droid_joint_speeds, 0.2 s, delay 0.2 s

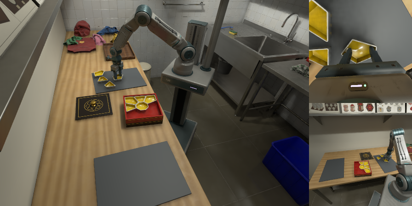R joints 54 49 -21 103 28 34 -3, 238 -478 28, -1 0 -100, -100 -3 1, 54. Torso joints 602. Base. Camera 1237 287 802, -71 -30 -64, -44 90 6

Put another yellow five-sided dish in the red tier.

[-0.01, 0.01, -0.01, 0.00, 0.00, -0.01, 0.01, 0.36, 0.000, 0.000, 0.000, 0.00]
